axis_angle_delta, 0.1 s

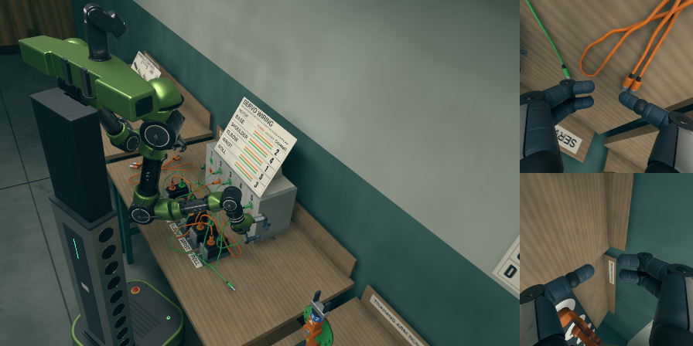R 319 -532 235, 66 -50 -57, 57 -17 81, 30, tips 0 -24 129, 12 22 130, -12 23 130. L 638 279 95, 22 -22 -95, -18 95 -26, 31, tips 0 24 129, 12 -23 131, -12 -23 131. Base. Camera -679 -1086 1359, 69 42 -59, 59 -80 11

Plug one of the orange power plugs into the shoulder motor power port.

right position: 0.0 0.0 0.0; rotation: 0.60 0.76 -0.27 0.1; thumb: 0.0 0.0 0.0; index: 0.0 0.0 0.0; middle: 0.0 0.0 0.0
left position: 1.7 3.1 -3.1; rotation: 0.78 0.15 -0.61 14.8; gripper: 3.1; thumb: 0.0 0.0 0.0; index: 0.0 0.0 0.0; middle: 0.0 0.0 0.0
base: 0.0 0.0 0.0
